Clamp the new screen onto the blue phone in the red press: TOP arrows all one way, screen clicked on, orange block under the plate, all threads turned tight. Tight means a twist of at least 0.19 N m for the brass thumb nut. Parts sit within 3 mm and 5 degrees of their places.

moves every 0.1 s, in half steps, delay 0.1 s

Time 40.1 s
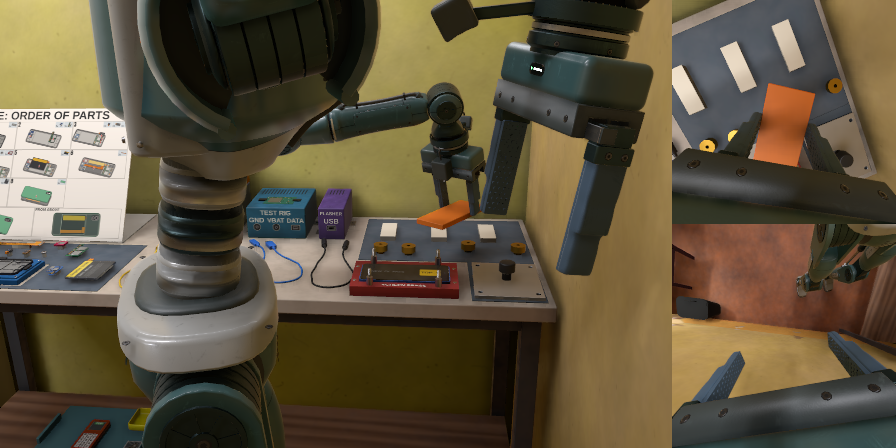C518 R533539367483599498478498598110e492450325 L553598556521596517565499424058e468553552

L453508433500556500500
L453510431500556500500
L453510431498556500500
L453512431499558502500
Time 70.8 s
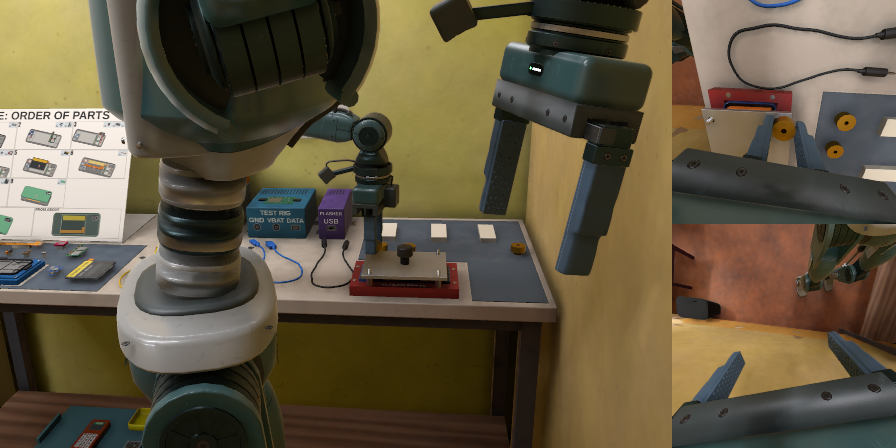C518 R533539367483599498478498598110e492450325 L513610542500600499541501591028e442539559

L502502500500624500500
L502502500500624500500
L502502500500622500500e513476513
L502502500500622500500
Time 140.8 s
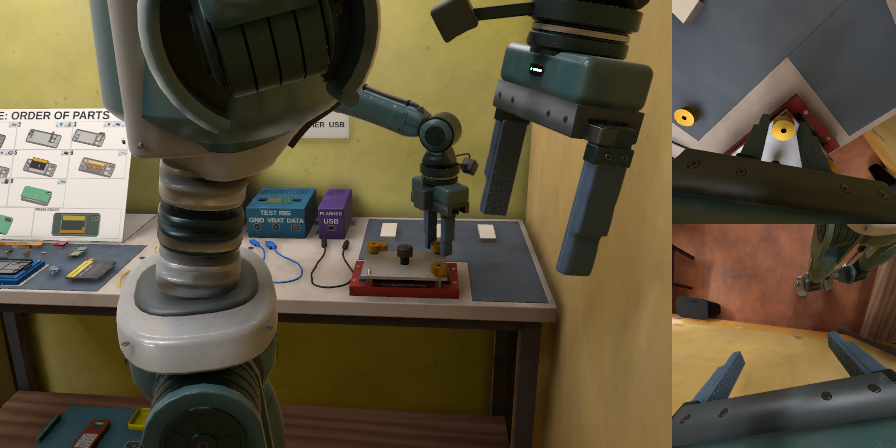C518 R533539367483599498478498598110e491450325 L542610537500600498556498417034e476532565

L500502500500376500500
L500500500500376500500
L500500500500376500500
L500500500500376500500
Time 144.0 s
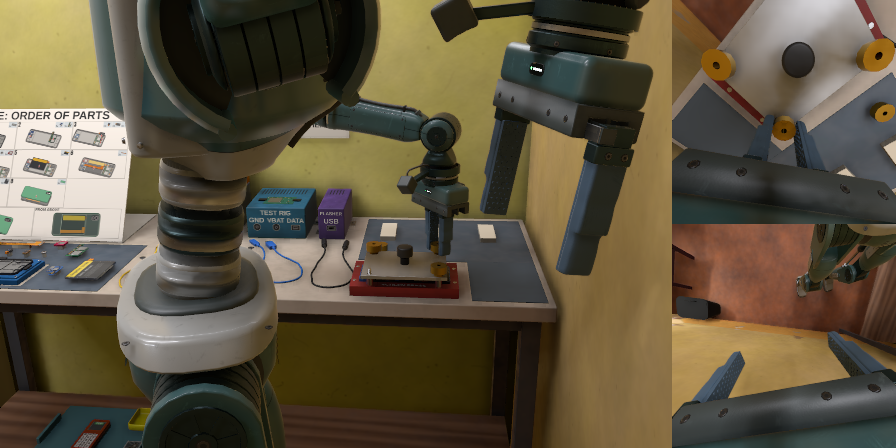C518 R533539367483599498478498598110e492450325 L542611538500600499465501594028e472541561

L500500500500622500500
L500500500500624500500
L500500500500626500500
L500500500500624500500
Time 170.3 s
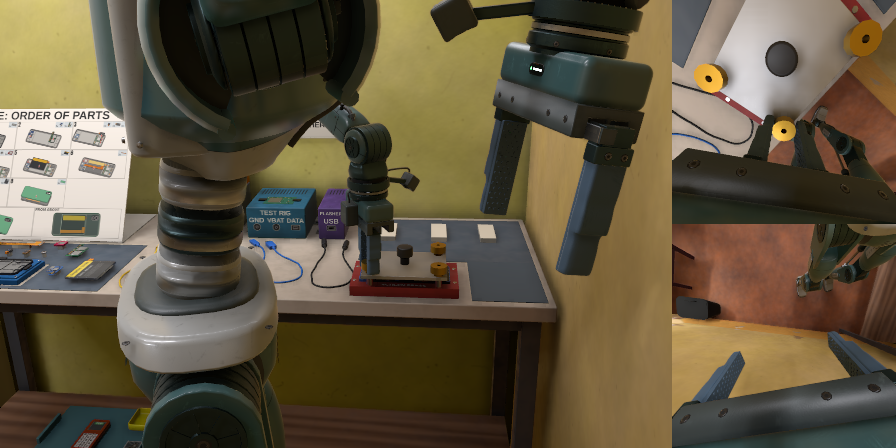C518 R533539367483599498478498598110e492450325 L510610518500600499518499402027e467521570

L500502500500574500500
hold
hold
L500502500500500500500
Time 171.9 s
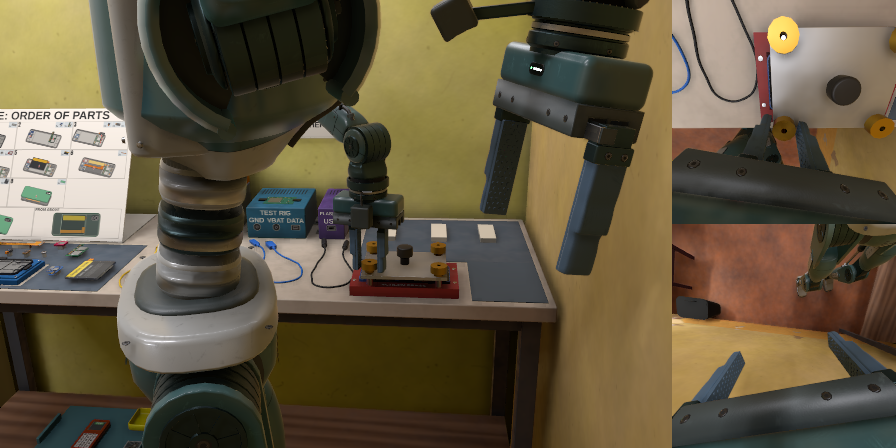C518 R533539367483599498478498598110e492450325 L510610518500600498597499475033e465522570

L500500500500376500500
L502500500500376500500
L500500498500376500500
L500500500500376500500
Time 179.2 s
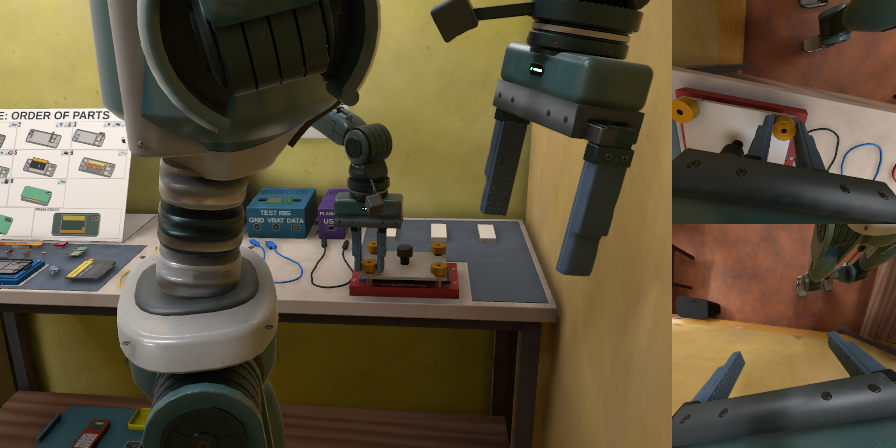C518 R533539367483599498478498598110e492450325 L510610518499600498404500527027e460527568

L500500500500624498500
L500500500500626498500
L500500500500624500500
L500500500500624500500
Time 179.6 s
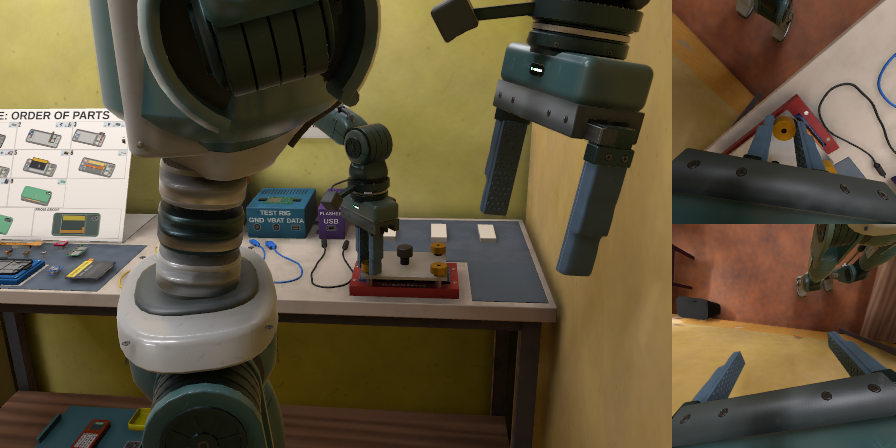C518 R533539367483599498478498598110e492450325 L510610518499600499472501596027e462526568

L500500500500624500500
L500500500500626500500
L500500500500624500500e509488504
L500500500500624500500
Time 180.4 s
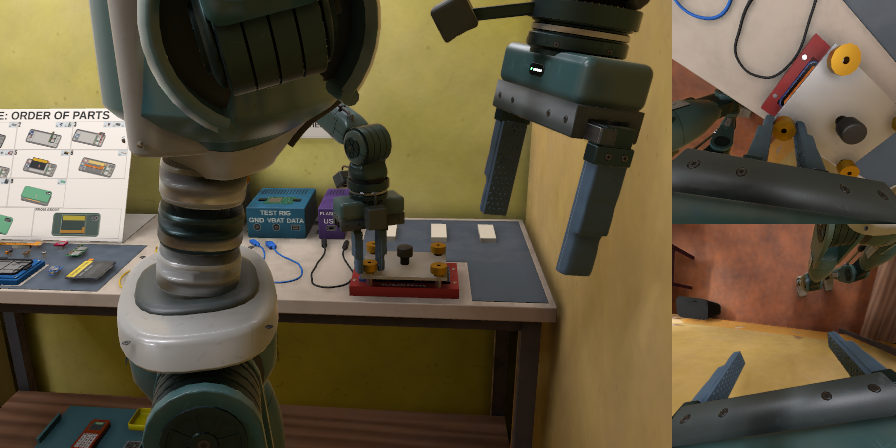C518 R533539367483599498478498598110e492450325 L510610518500600499598500518027e465523569

L500500500500626500500
L500500500500624500500
L500500500500624500500
L500500500500622500500
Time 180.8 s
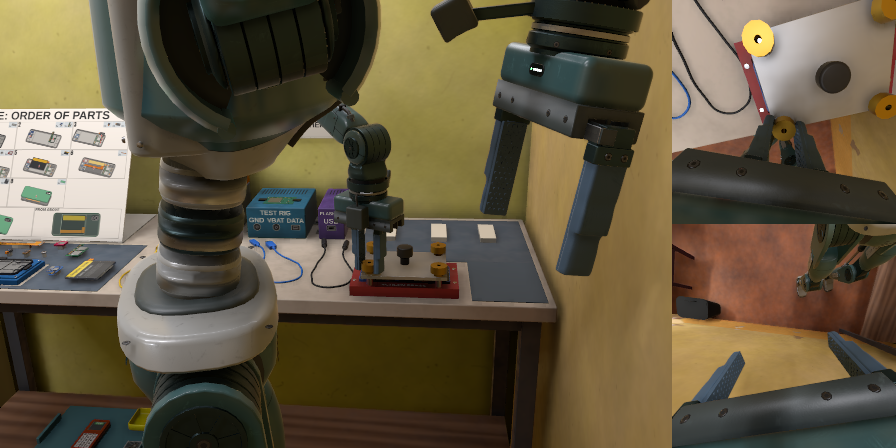C518 R533539367483599498478498598110e492450325 L510610518500600499575499434027e466522570

L500500500500624500500
L500500500500624500500e511492502
L500500500500614500500
L500500500500574500500
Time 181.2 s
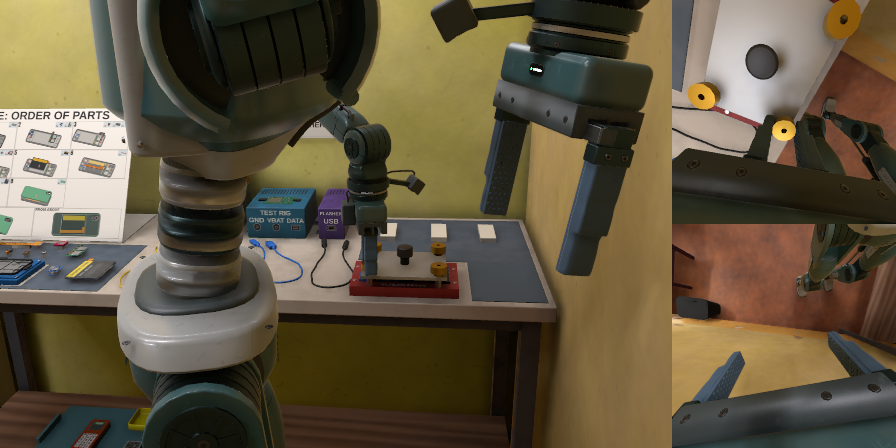C518 R533539367483599498478498598110e492450325 L510610518500600498496498400027e467521570

hold
L500500500500506500500
hold
hold
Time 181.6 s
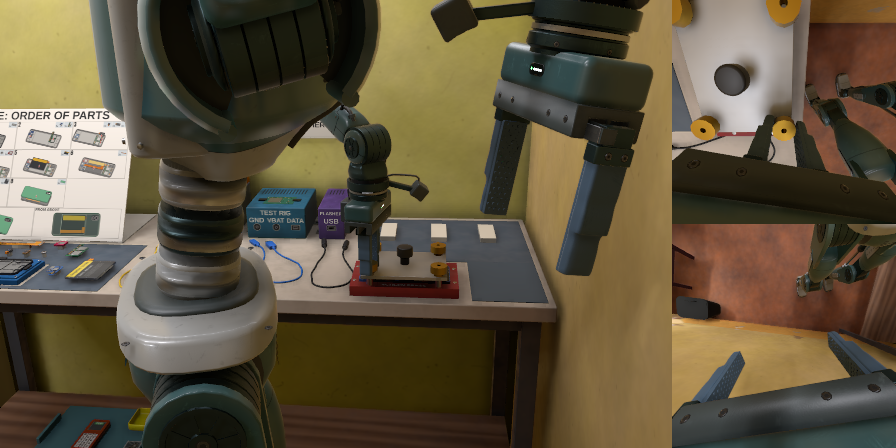C518 R533539367483599498478498598110e492450325 L510610518500600498464498407027e467520570

L500500500500450500510
L500500500500400500506
L500500500500376500500
L500500500500376500500
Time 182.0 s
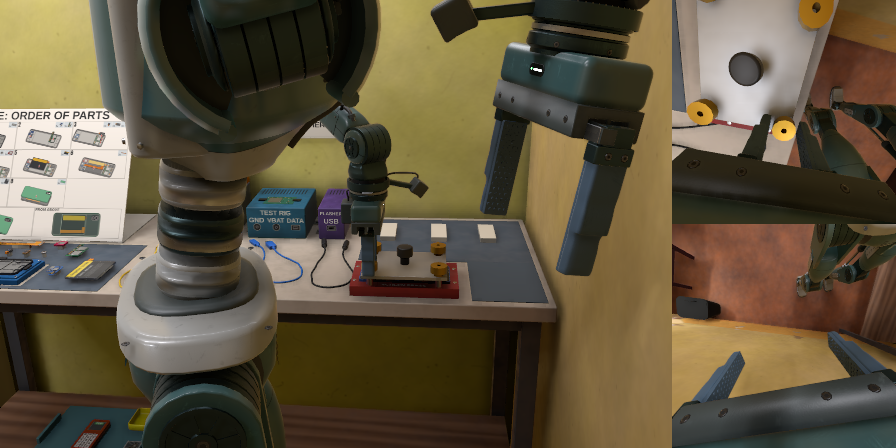C518 R533539367483599498478498598110e492450325 L510610518500600498508498400033e466521570

L500500500500374500500
L500500500500376500500
L500500500500378500500
L500500500500378500500
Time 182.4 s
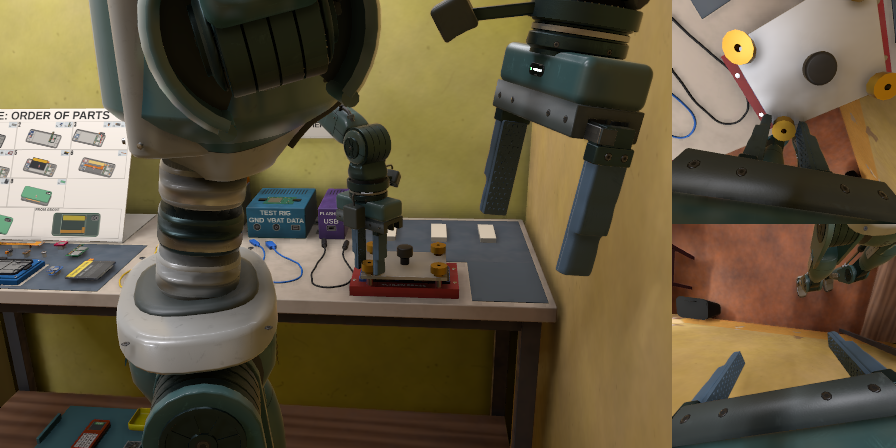C518 R533539367483599498478498598110e492450325 L510610518500600499576499435033e465522570

L500500500500376500500e500500500
L500500500500376500500
L500500500500376500500
L498500500498376500500
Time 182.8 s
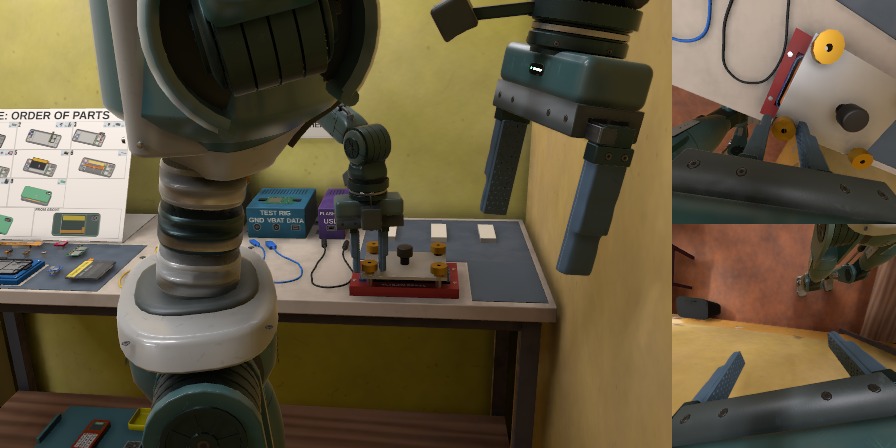C518 R533539367483599498478498598110e492450325 L510610518500600499596500530033e465523569

L500500500500376500500
L500500500500376500500
L500500500500378500500
L500500500500378500500
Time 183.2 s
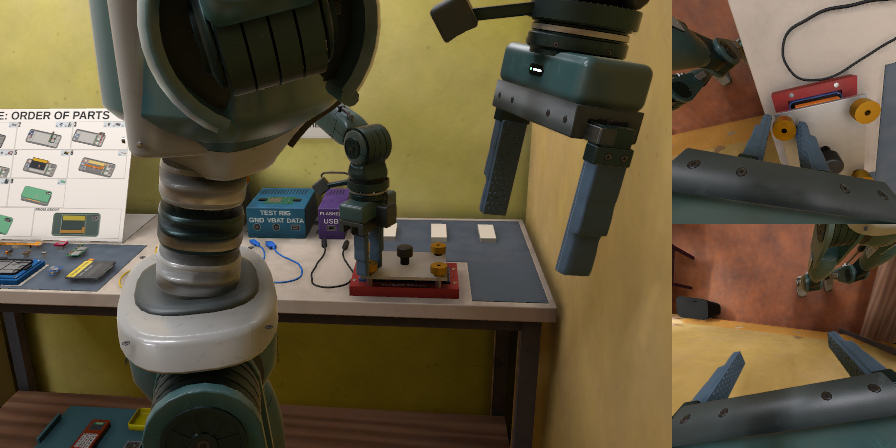C518 R533539367483599498478498598110e492450325 L510610518500600499547501589033e463525569

L500500500500376500500
L500500500500376500500
L500500500500376500500
L500500500500376500500e496504499
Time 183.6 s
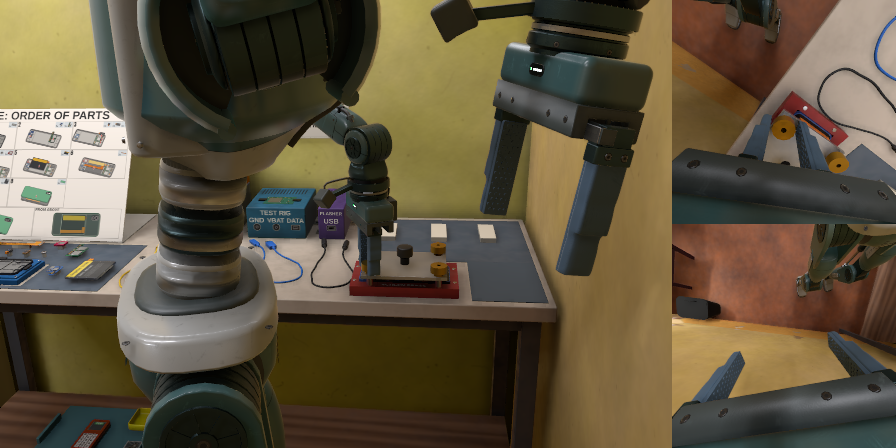C518 R533539367483599498478498598110e492450325 L510610518500600499461501592033e462526568

L500500500500376500500
L502500500500374500500
L500500498500376498500
L500500500500392498490
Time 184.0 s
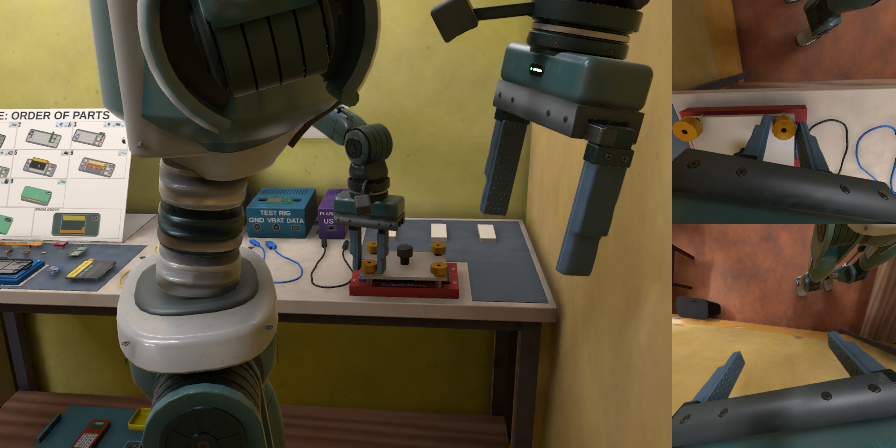C518 R533539367483599498478498598110e492450325 L510610518499600498401500516033e460528568

L500500500500476500500
L500500500500566500500
L500500500500614500500
L500500500500626500500e514486505
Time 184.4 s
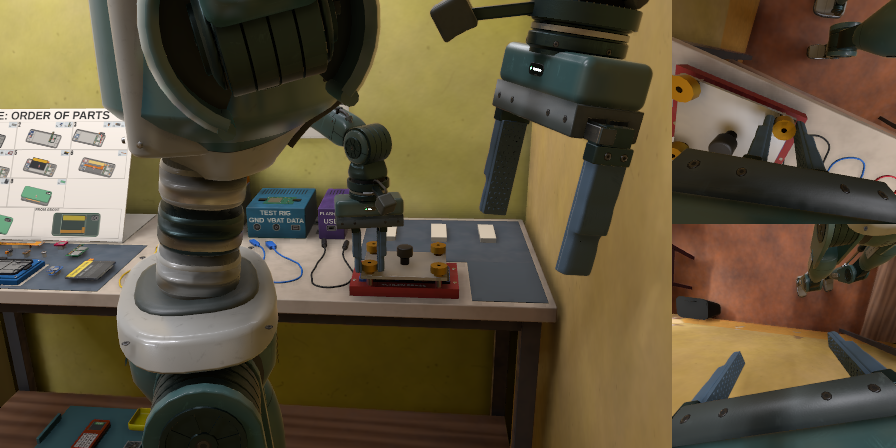C518 R533539367483599498478498598110e492450325 L510610518500600498400500505027e460528568

L500500500500624500500
L500500500500624500500
L500500500500624500500
L500500500500624500500
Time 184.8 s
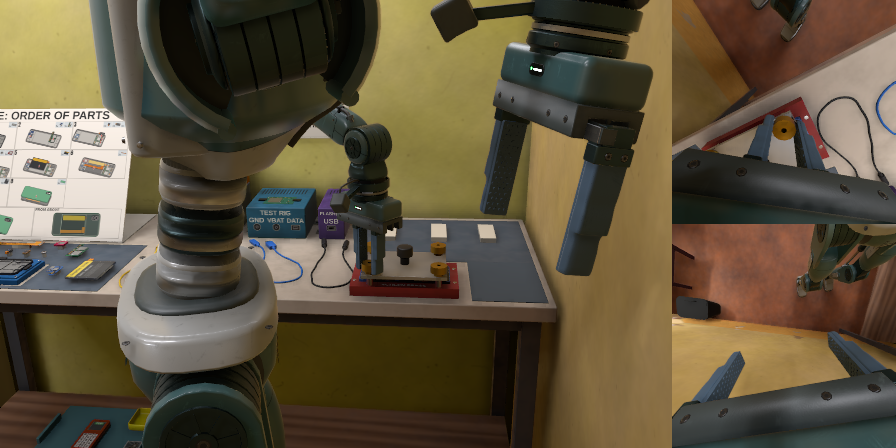C518 R533539367483599498478498598110e492450325 L510610518500600498442501582027e462526568

L500500500500624500500
L500500500500622500500
L500500500500624500500
L500500500500624500500
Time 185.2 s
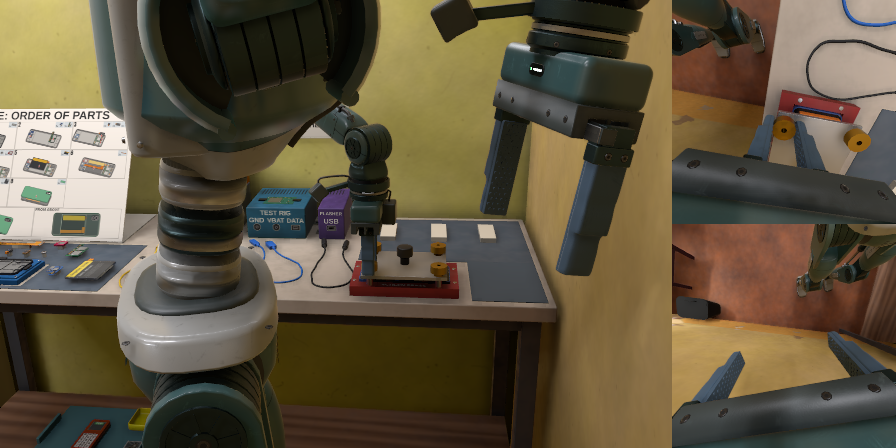C518 R533539367483599498478498598110e492450325 L510610518500600498527502596027e463525569

L500502500500624500500
L500502500500624500500
L500500500500624500500
L500500500500624500500e509488504
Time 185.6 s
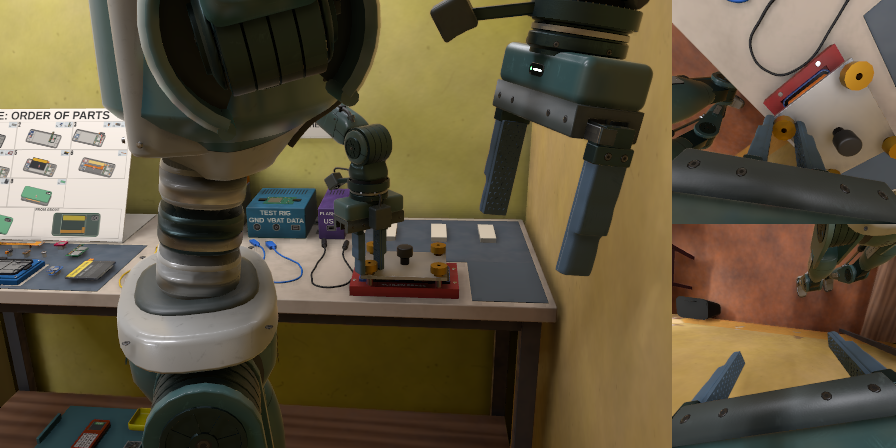C518 R533539367483599498478498598110e492450325 L510610518500600499592501539027e464524569

L500500500500624500500
L500500500500624500500
L500500500500624500500
L500500500500622500500
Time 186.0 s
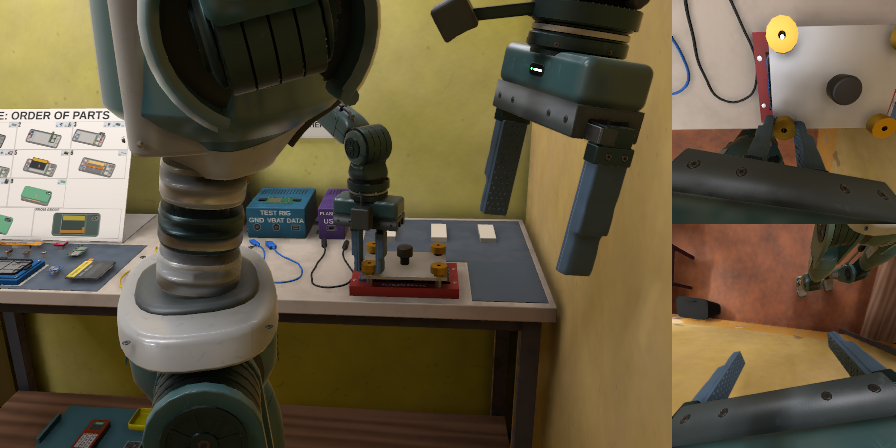C518 R533539367483599498478498598110e492450325 L510610518500600499582500443027e466522570

L500500500500624500500
L500500500500626500500
L500500500500624500500
L500500500500616500500
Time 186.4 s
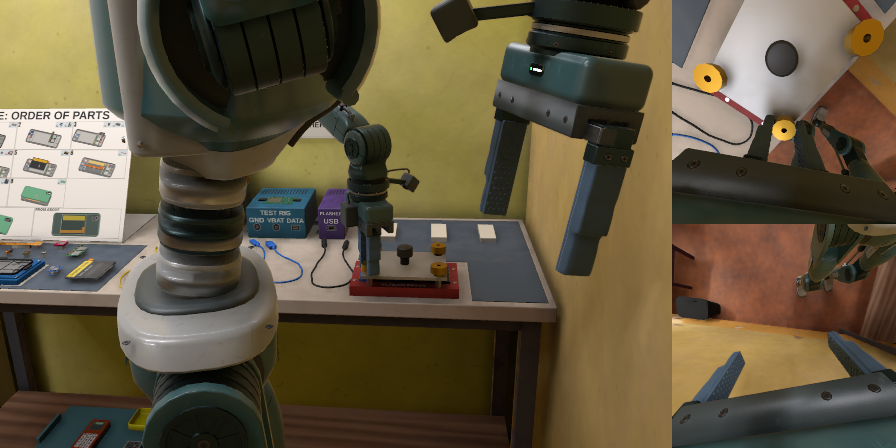C518 R533539367483599498478498598110e492450325 L510610518500600499518499402027e467521570

L500500500500574500500
L500500500500528500500
hold
hold
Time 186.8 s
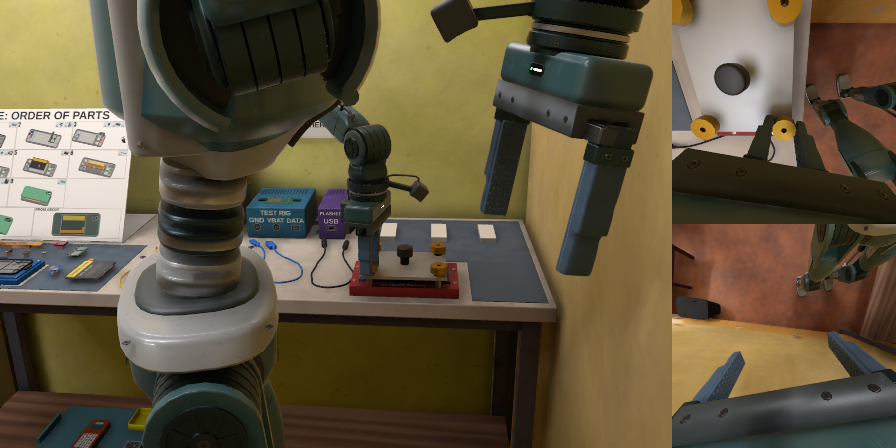C518 R533539367483599498478498598110e492450325 L510610518500600499464499407027e467521570

L500500500500450500510
L500500500500402500506
L502500500500380500500
L500500500500376500500e498502500
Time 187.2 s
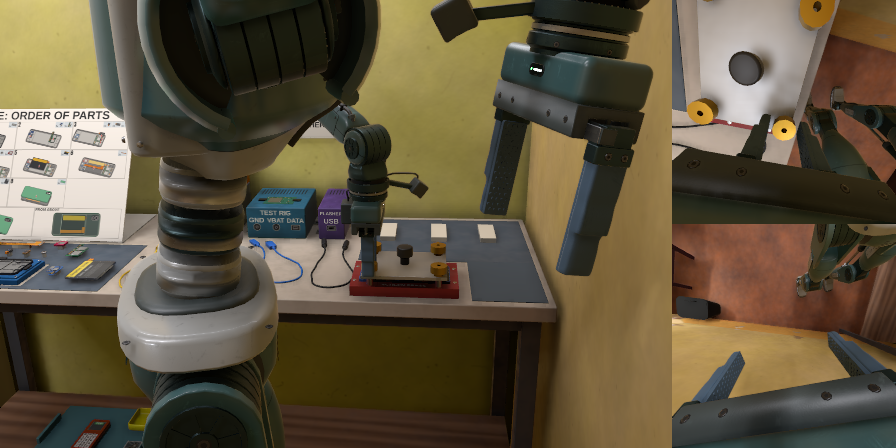C518 R533539367483599498478498598110e492450325 L510610518500600499497499400037e467521570

L500502500500376500500
L500500502500374500500
L498500500500378500500
L498500500500376500500
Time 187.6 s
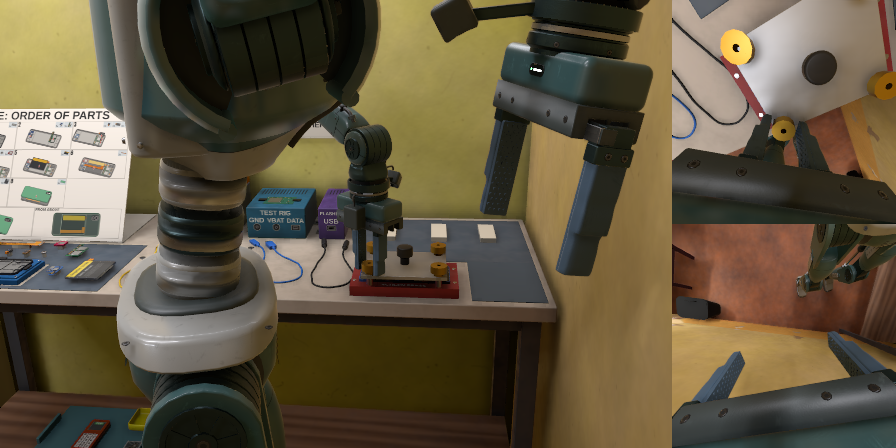C518 R533539367483599498478498598110e492450325 L510611518500600499576499435033e466522570

L500500500500376500500
L502500500500376500500
L500500500500376500500
L500500500500374500500
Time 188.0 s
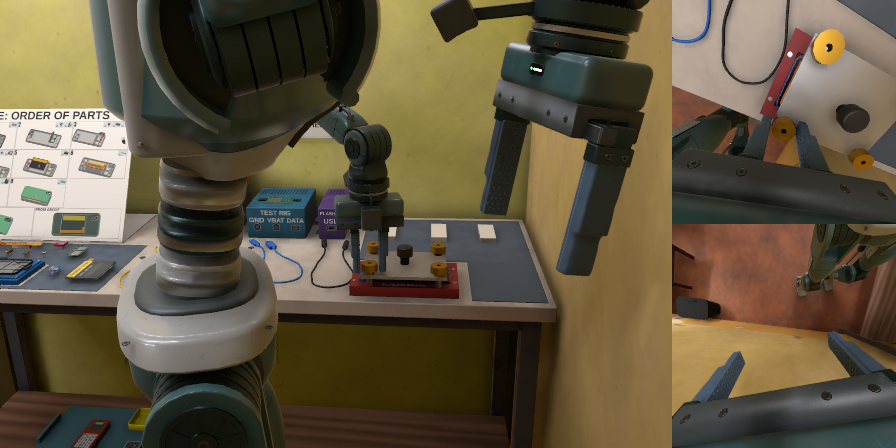C518 R533539367483599498478498598110e492450325 L510611518500600499598500518033e464524569

L500500500500376500500
L500500500500376500500e498500500
L500500500500376500500
L500500500500376500500
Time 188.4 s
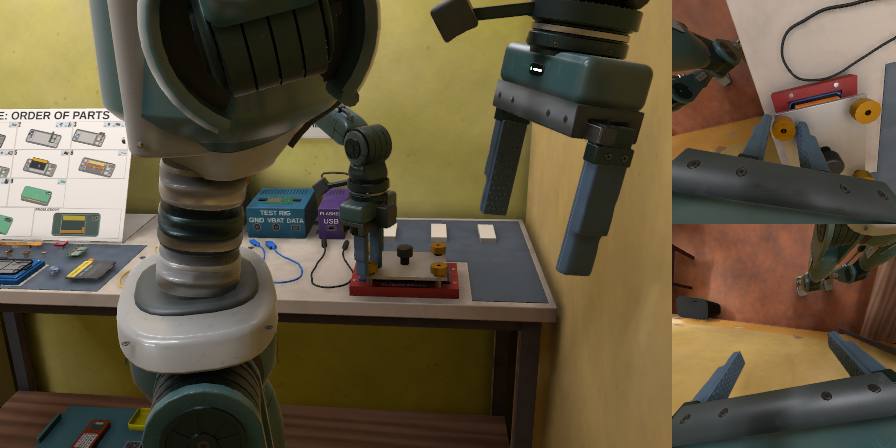C518 R533539367483599498478498598110e492450325 L510611518500600499547501588033e463525569

L500500498500376500500
L500500500500376500500
L500500500500376500500
L500500500500376500500
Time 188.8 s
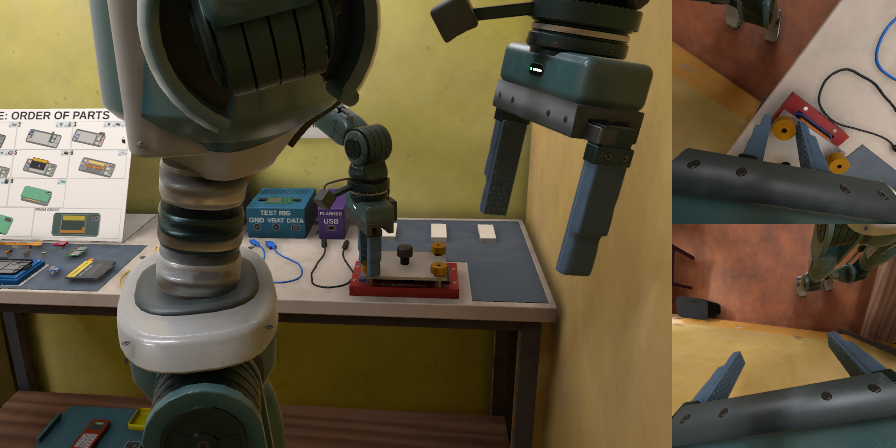C518 R533539367483599498478498598110e492450325 L510610518500600499451501587033e462526568

L500500500500376500500
L500500500500392500490
L500500500500476500500
L500500500500566500500
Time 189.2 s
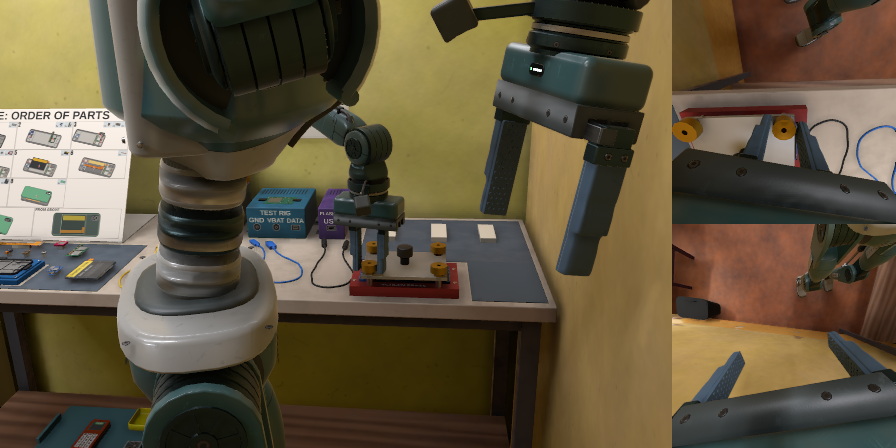C518 R533539367483599498478498598110e492450325 L510610518499600498405500531033e460528568

L500500500500614500500e511490503
L500500500500622500500
L500500500500624500500
L500500500500624500500
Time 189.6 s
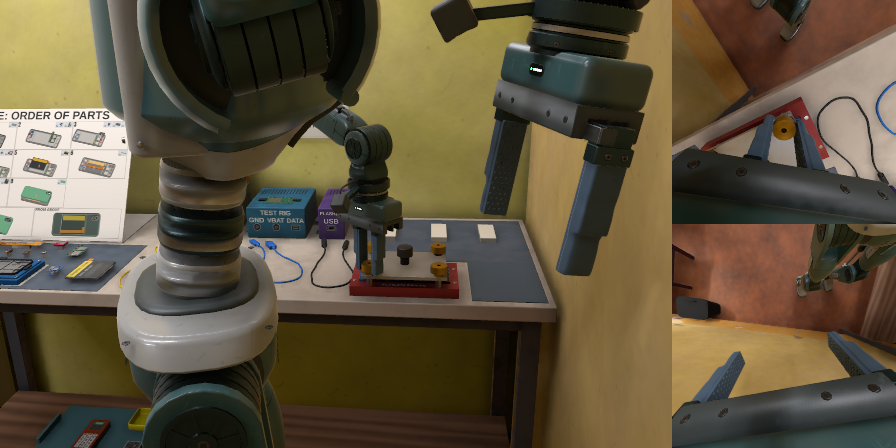C518 R533539367483599498478498598110e492450325 L510611518500600499451501587027e462526568

L500500500500624500500
L500500500500624500500
L500500500500624500500
L500500500500626500500
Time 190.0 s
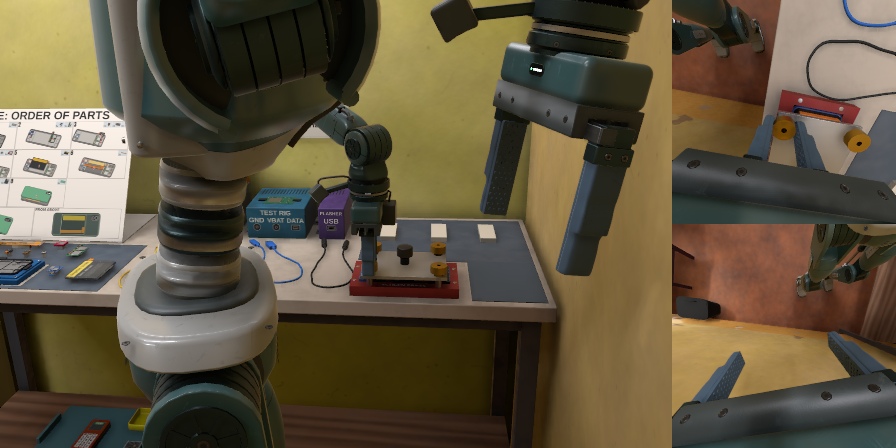C518 R533539367483599498478498598110e492450325 L510611518500600499538501593027e463525569

L500500500500624500500
L500500500500622500500e509488504
L500500500500624500500
L500500502500624500500
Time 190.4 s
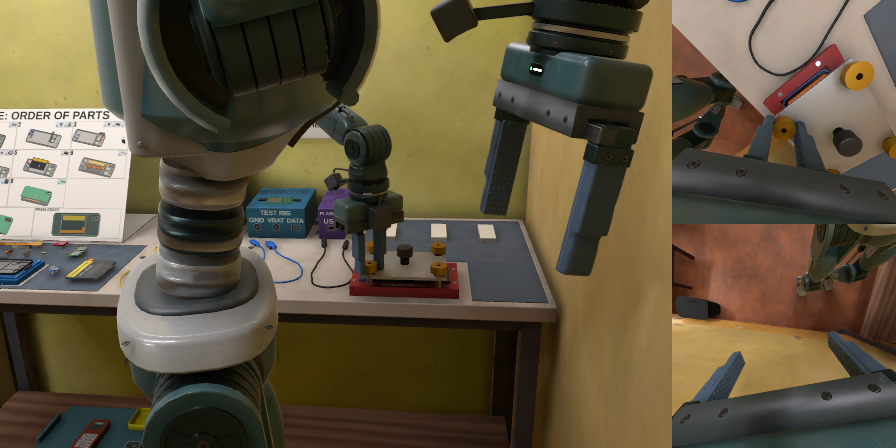C518 R533539367483599498478498598110e492450325 L510611518500600499592500539027e464524569

L500500502500624500500
L500500502500624500500
L500500500500624500500
L500500500500624500500
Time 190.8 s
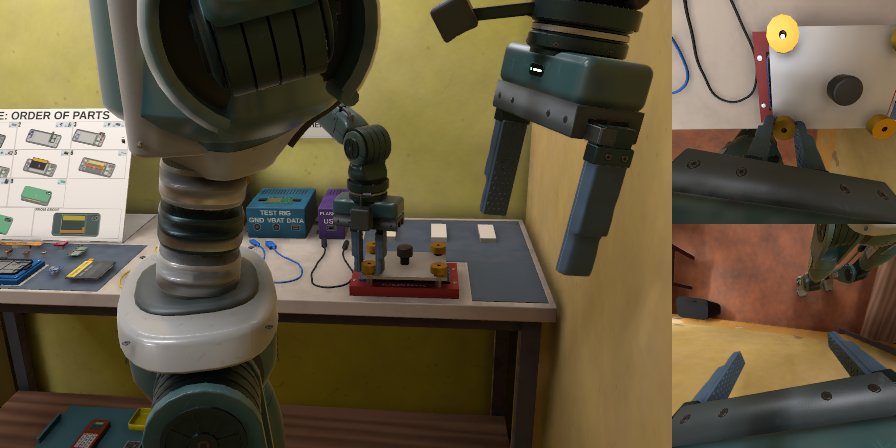C518 R533539367483599498478498598110e492450325 L510611517500600498588499453027e466522569

L500500500500624500500
L500500500500624500500
L500500500500624500500
L500500500500616500500
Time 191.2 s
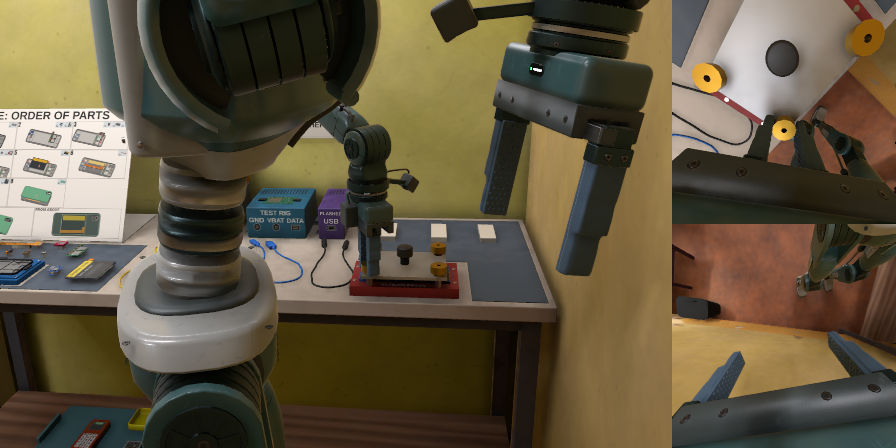C518 R533539367483599498478498598110e492450325 L510611518500600498519498402027e466521570

L500500500500576500500
L502500500500530500500
hold
hold
